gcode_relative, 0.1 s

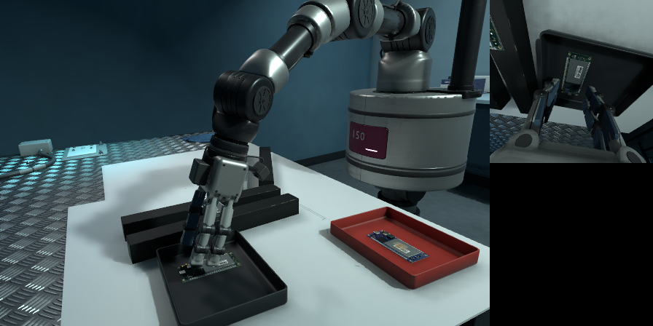R 734 214 57, 35 -1 -94, 3 100 0, 54. Camera 854 680 340, -39 -87 -29, -91 42 -4

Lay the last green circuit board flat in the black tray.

G91 G1 X-1.1 Y-0.4 Z10.0 A0.1 B-0.8 C-4.1 S64.3
